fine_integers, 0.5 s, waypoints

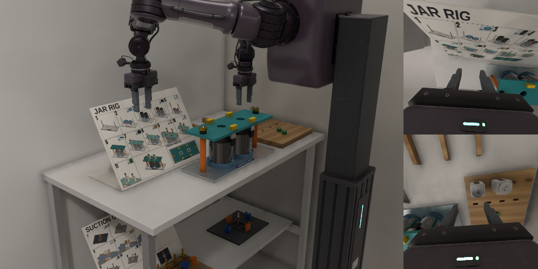R 512 -324 145, -1 1 -100, -4 -100 -1, 62. L 522 266 243, 0 -1 -100, 0 -100 1, 42. Base. Camera -578 1242 653, 61 -72 -33, -76 -65 0
51214,-32440,14525,-31346,562,115,6175,52153,26611,24278,31362,-17,37,4220,0,0,0

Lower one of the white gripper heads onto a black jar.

53421,-35026,12325,-31372,641,-63,6175,52153,26611,24278,31386,-15,45,4220,-91,-2,1
